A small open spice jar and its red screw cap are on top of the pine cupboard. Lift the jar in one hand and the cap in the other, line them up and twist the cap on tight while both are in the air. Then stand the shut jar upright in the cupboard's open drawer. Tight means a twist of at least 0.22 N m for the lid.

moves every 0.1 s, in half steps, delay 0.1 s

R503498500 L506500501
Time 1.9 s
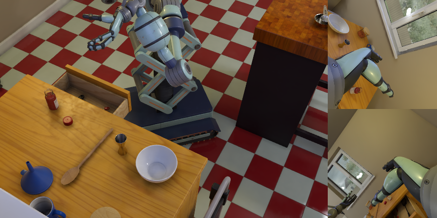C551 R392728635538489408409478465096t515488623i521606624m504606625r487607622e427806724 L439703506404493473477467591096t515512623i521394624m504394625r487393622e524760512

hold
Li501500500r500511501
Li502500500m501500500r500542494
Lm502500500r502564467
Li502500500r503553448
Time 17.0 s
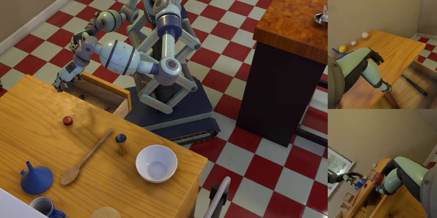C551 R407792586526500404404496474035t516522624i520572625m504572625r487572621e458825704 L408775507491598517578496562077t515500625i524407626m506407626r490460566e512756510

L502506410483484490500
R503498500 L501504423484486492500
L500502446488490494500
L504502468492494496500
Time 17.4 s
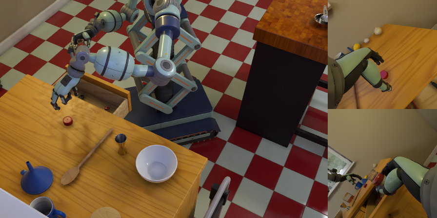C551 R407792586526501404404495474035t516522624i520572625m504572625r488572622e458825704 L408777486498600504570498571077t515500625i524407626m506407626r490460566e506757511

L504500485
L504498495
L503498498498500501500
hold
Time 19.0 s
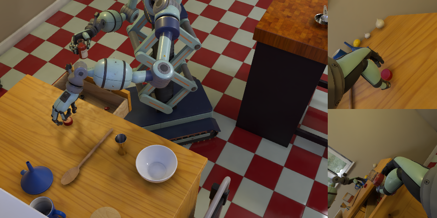C551 R407792586526501404404495474035t515522624i520572625m504572625r488572622e458825704 L407791478500600500568500574060t515491625i523412626m506419626r490460566e505761511

L504518499t500496500i500503500m500506500
L504510499t500496500m500506500
Lt500496500i500502500m500506500
L504502502t500496500i500503500m500506500
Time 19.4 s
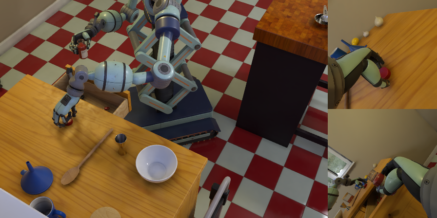C551 R407792586526500404404495474035t515522624i520572625m504572625r488572622e458825704 L407795477500600500568500574051t515486625i523415626m506426626r490460566e506762512

Lt500496500m500506500
Lt500496500i500503500m500506500
Lt500496500i500504500m500506500
Lt500501500m500501500
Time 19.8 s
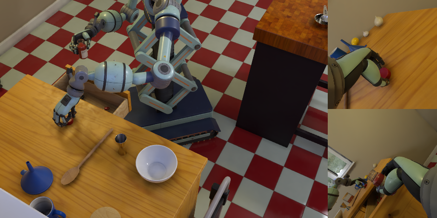C551 R407792586526500404404495474035t515522624i520572625m504572625r488572622e458825704 L407795478500600500568500574042t515483625i523418626m506433626r490460566e506762512

Li500505499m500500499
Li500505500
L504498499t500499500i500506500
hold
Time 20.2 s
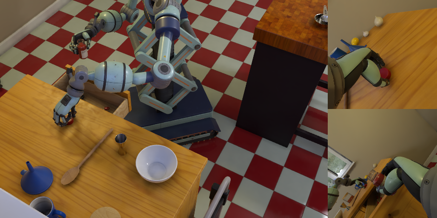C551 R407792586526500404404495474035t515522624i520572625m504572625r488572622e458825704 L407795478500600500568500574041t515484625i523424626m506433625r490460566e506762512

Li500506500
Li500506500
Li500506500
Li500506500
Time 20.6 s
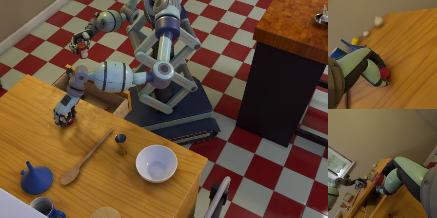C551 R407792586526500404404495474035t515522624i520572625m504572625r488572622e458825704 L407795477500600500568500574037t515484625i523431626m506433625r490460566e506762512

Li500506500
Lt500497500i500502500
Lt501481497i499507498m500507498r500499499
Lt503466491i498514495m499514495r500500497
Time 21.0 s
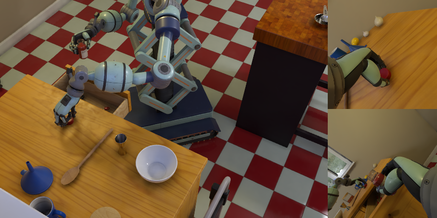C551 R407792586526500404404495474035t515522624i520572625m504572625r488572622e458825704 L407795477500600500568500574035t515484625i524434626m506433625r490460566e506762512

Lt504458485i497520492m499518492
L504496502r500500497
L504488502t504460485i497522491m500520491r500500497
L504474502498496501500
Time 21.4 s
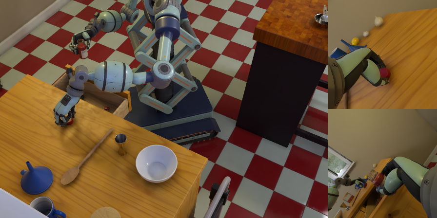C551 R407792586526500404404495474035t515522624i520572625m504572625r488572622e458825704 L407794478500600500568500574031t515480624i523434626m506434625r490460563e506762512

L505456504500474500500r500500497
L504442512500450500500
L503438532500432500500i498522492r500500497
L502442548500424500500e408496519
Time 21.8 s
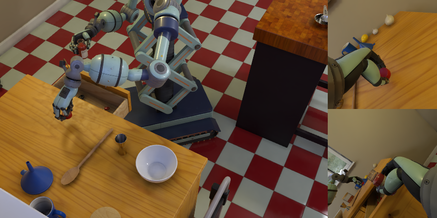C551 R407792586526501404404495474035t515522624i520572625m504572625r488572622e458825704 L407785479500600500547500588031t515480625i523435625m508434625r490460559e501761512

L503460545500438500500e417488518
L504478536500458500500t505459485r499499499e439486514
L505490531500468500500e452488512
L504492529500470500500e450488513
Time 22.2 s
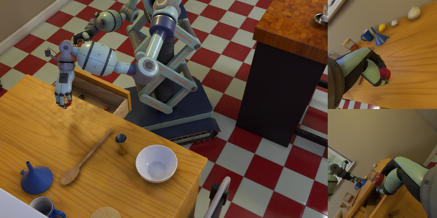C551 R407792586526500404404495474035t515522624i520572625m504572625r488572622e458825704 L407777488499600500507500600031t514480625i524435626m508434625r490459557e490758514

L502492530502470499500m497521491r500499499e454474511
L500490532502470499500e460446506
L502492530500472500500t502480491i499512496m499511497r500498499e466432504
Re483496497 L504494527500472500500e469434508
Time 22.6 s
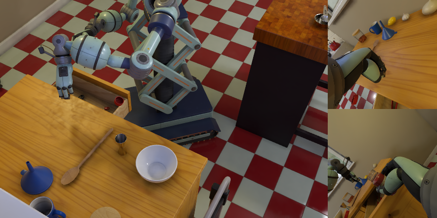C551 R407792586526500404404495474035t515522624i520572625m504572625r488572622e458825704 L406776495500600500484500599000t516455618i522447622m505451618r490458556e485751514

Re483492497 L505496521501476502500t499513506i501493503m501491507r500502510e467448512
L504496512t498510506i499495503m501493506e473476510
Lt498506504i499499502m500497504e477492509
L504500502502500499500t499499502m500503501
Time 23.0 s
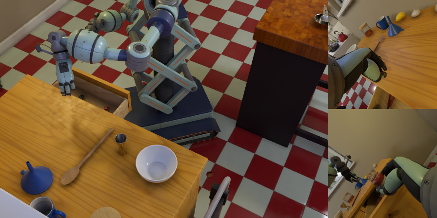C551 R407792586526500404404495474035t515522624i520572625m504572625r488572622e458825704 L407775498499600500471500596004t515463624i524444625m506445625r490460565e484740514

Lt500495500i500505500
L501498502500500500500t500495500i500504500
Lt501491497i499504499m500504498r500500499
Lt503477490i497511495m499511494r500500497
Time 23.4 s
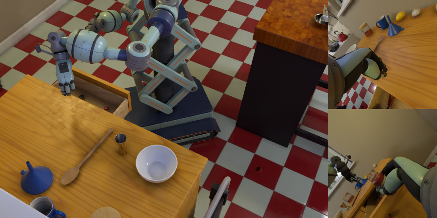C551 R407792586526500404404495474035t515522624i520572625m504572625r488572622e458825704 L407775498500600500471500596000t515459624i524449626m506449625r490460566e484739514

R503498500 L505498504t503474487i496512494m499513493
L513492511500498500500t501492496i500498500m500498499r500500499e483490507
L521486522t500523503i503475503m501478503r500500501e489474505
L534476537500496500500t501540503i504461501m502457502r500500503e502454503
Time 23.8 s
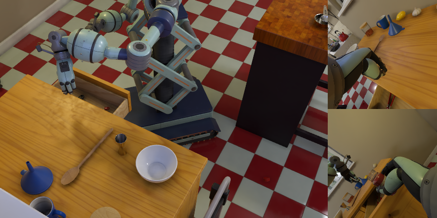C551 R407793586526501404404495474035t515522624i520572625m504572625r488572622e458826704 L408775499500600500470500595000t515455622i523447625m504449624r490460564e484738514

L546468551500492500500t499544502i502464500m501466502e506436505
L554466558500490500500t500528499i498478498m500477499e509430509
L556466561500490500500m500491498e511430512
L556466561502492499500m500495499e509430516
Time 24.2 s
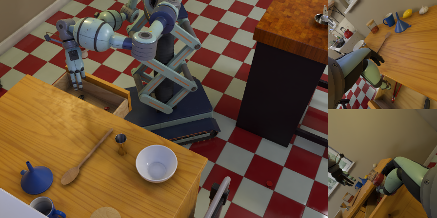C551 R407792586526500404404495474035t515522624i520572625m504572625r488572622e458825704 L417769511499600499465500594073t515497625i525408626m506411626r490460566e490726514

L554466558502492499500e504436519
L548468549500492497500e498446518
Rt502537486i500480495r500493498 L539476541500492497500e493456517
L525484529e487466517
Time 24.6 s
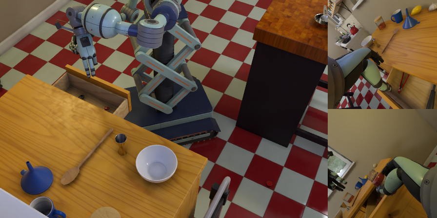C551 R407792586526500404404495474035t515522624i520572625m504572625r488572622e458825704 L428762522500600500459500591077t515500624i524407626m506407625r490460566e496713516

L516490516e484480512
L510494507e481490508
L506496505
hold
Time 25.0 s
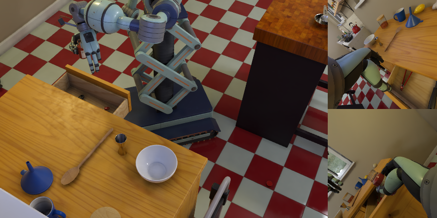C551 R407792586526500404404495474035t515522624i521572625m504572625r487572621e458825704 L430761525500600500458500591077t515500624i524407626m506407625r490460566e498709517

hold
hold
R502498503 L503498498500498500500i500499500
R503496510t501533488i500483496m500488497r501494499 L504502485500496500500t500496500i500502500m500504500
R502496523t501530490i500484496m500489497 L507506468498494501500t500493500i500506500m500507500
